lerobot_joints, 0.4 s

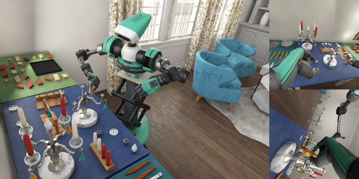R joints 53 58 -53 124 88 -24 -96, 508 -25 158, 84 42 -34, -43 90 4, 6, tips 15 32 124, 16 59 126, 6 45 63, -10 42 56, -22 42 51. L joints 104 71 -67 70 126 -81 8, 551 371 342, -13 -68 -72, -98 19 0, 14, tips 15 -26 124, 16 -68 126, 6 -43 74, -10 -40 66, -21 -39 59. Torso joints 202. Base. Camera 1327 809 891, -73 -43 -52, -55 83 9
{"right_j1.pos": 53.1, "right_j2.pos": 58.2, "right_j3.pos": -53.3, "right_j4.pos": 124.2, "right_j5.pos": 87.9, "right_j6.pos": -24.1, "right_j7.pos": -96.1, "right_grip.pos": 6, "right_thumb_x.pos": 15.2, "right_thumb_y.pos": 31.6, "right_thumb_z.pos": 124.0, "right_index_x.pos": 16.0, "right_index_y.pos": 59.4, "right_index_z.pos": 125.6, "right_middle_x.pos": 6.4, "right_middle_y.pos": 45.0, "right_middle_z.pos": 62.8, "right_ring_x.pos": -10.4, "right_ring_y.pos": 42.5, "right_ring_z.pos": 56.2, "right_little_x.pos": -21.9, "right_little_y.pos": 41.9, "right_little_z.pos": 51.0, "left_j1.pos": 104.1, "left_j2.pos": 71.2, "left_j3.pos": -67.2, "left_j4.pos": 69.8, "left_j5.pos": 125.5, "left_j6.pos": -80.6, "left_j7.pos": 8.1, "left_grip.pos": 15, "left_thumb_x.pos": 14.8, "left_thumb_y.pos": -26.2, "left_thumb_z.pos": 124.1, "left_index_x.pos": 15.6, "left_index_y.pos": -67.7, "left_index_z.pos": 125.7, "left_middle_x.pos": 6.5, "left_middle_y.pos": -43.4, "left_middle_z.pos": 73.9, "left_ring_x.pos": -9.9, "left_ring_y.pos": -40.2, "left_ring_z.pos": 66.1, "left_little_x.pos": -21.5, "left_little_y.pos": -39.1, "left_little_z.pos": 59.3, "t1.pos": 201.9, "forward.pos": 0.0, "left.pos": 0.0, "turn_left.pos": 0.0}

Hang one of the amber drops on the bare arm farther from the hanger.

{"right_j1.pos": 52.2, "right_j2.pos": 58.1, "right_j3.pos": -53.9, "right_j4.pos": 124.1, "right_j5.pos": 86.2, "right_j6.pos": -23.1, "right_j7.pos": -95.4, "right_grip.pos": 0, "right_thumb_x.pos": 17.2, "right_thumb_y.pos": 51.3, "right_thumb_z.pos": 117.1, "right_index_x.pos": 19.2, "right_index_y.pos": 39.5, "right_index_z.pos": 117.6, "right_middle_x.pos": 6.3, "right_middle_y.pos": 45.0, "right_middle_z.pos": 62.6, "right_ring_x.pos": -10.6, "right_ring_y.pos": 42.7, "right_ring_z.pos": 56.1, "right_little_x.pos": -21.4, "right_little_y.pos": 41.4, "right_little_z.pos": 51.3, "left_j1.pos": 104.1, "left_j2.pos": 71.2, "left_j3.pos": -67.2, "left_j4.pos": 69.8, "left_j5.pos": 125.5, "left_j6.pos": -80.6, "left_j7.pos": 8.1, "left_grip.pos": 16, "left_thumb_x.pos": 15.0, "left_thumb_y.pos": -25.9, "left_thumb_z.pos": 124.2, "left_index_x.pos": 15.5, "left_index_y.pos": -67.5, "left_index_z.pos": 125.6, "left_middle_x.pos": 5.7, "left_middle_y.pos": -43.6, "left_middle_z.pos": 73.8, "left_ring_x.pos": -9.9, "left_ring_y.pos": -40.2, "left_ring_z.pos": 66.2, "left_little_x.pos": -21.3, "left_little_y.pos": -39.1, "left_little_z.pos": 59.3, "t1.pos": 201.9, "forward.pos": 0.0, "left.pos": 0.2, "turn_left.pos": 0.0}
